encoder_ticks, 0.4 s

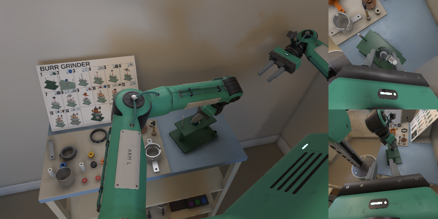R joints 93 47 -84 52 -31 107 -92, 665 -346 303, -31 82 -47, 93 36 1, 36. L joints 98 -5 -102 73 79 -96 -53, 641 -81 145, 30 35 -89, 77 -64 1, 47. Torso joints 582. Base. Camera 26 197 841, 69 -15 -71, -18 -98 3
3107,2583,1088,2644,1698,3264,1005,36,3161,1993,885,2874,2946,953,1443,47,582,0,0,2048

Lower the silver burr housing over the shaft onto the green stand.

3107,2583,1088,2644,1698,3264,1005,36,3206,1973,906,2872,2987,922,1447,47,582,0,0,2048
